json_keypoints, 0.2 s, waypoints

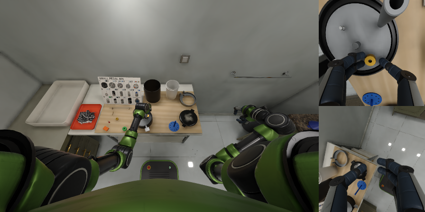R 404 -499 1216, 31 -15 -94, -87 -45 -22, 24, tips 0 -21 145, 12 20 146, -12 20 146. L 559 109 927, -5 3 -100, 91 -40 -6, 31, tips 0 25 146, 12 -23 146, -12 -23 147. Base. Head 0 58. Camera 102 -2 1822, 53 0 -85, 0 -100 0
{"right": {"points": [365.9, -480.9, 1328.4, 422.7, -488.7, 1220.7, 384.6, -508.5, 1211.0], "thumb": [0.0, -21.0, 145.2], "index": [11.5, 20.0, 146.3], "middle": [-11.5, 20.1, 146.2]}, "left": {"points": [564.7, 104.7, 1046.5, 582.5, 98.4, 925.2, 535.7, 119.2, 928.1], "thumb": [0.0, 25.1, 145.5], "index": [11.5, -23.3, 146.3], "middle": [-11.5, -23.4, 146.5]}, "base": [0.0, 0.0, 0.000], "head": [0.000, 1.012]}

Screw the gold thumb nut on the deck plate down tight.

{"right": {"points": [366.1, -480.7, 1328.3, 423.2, -488.6, 1220.7, 384.5, -508.6, 1210.9], "thumb": [0.0, -21.2, 145.0], "index": [11.5, 20.4, 146.2], "middle": [-11.5, 19.9, 146.2]}, "left": {"points": [565.1, 104.5, 1045.8, 583.7, 99.1, 924.7, 536.0, 117.7, 927.3], "thumb": [0.0, 25.5, 145.5], "index": [11.5, -22.6, 146.3], "middle": [-11.5, -23.2, 146.4]}, "base": [0.0, 0.1, 0.000]}
